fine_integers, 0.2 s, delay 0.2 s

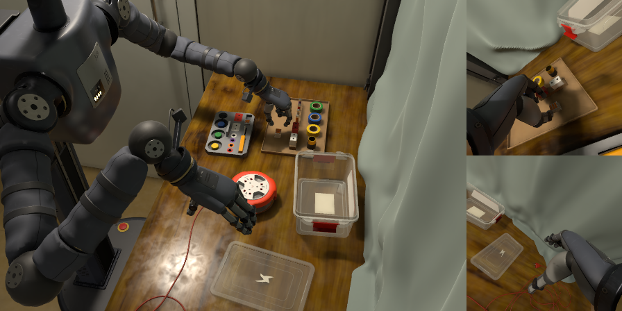R 490 -312 383, 0 0 -100, 100 0 0, 96, tips 15 -12 123, 21 106 124, 4 106 125, -13 107 122, -28 104 102. L 536 327 61, 3 0 -100, -100 -2 -3, 18, tips 15 -24 124, 15 -70 125, 7 -44 74, -10 -40 66, -21 -39 59. Base. Camera 646 -854 1123, -16 68 -72, 98 19 -4
48967,-31226,38277,-22215,-22211,0,9600,1493,-1204,12306,2112,10564,12424,394,10632,12533,-1255,10667,12163,-2814,10436,10223,53583,32740,6082,-22280,21835,-393,1821,1495,-2374,12421,1541,-7035,12539,654,-4354,7379,-969,-3994,6577,-2121,-3887,5949,0,0,0

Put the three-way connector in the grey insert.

48969,-31227,38267,-22212,-22208,1,9600,1492,-1200,12307,2112,10562,12425,393,10631,12533,-1256,10666,12164,-2815,10434,10224,53600,32734,4631,-22265,21804,-445,1798,1481,-2450,12452,1536,-7017,12535,650,-4355,7347,-973,-3991,6572,-2081,-3860,5940,2,1,4
